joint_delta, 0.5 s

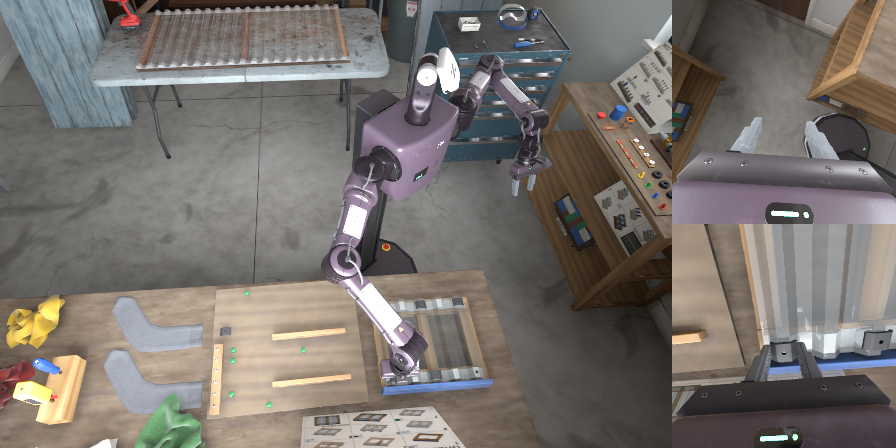R joints 79 61 -101 67 -69 3 -45, 499 -470 69, 0 0 -100, 61 80 0, 37. L joints 88 111 -95 132 -63 -5 90, 356 386 204, 35 -12 -93, -34 -94 -1, 62. Torso joints 792. Base. Camera 612 -854 1404, -42 39 -82, 67 75 2

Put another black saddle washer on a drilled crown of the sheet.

R488490498485513503497515 L500500500500500500500500 B500500500
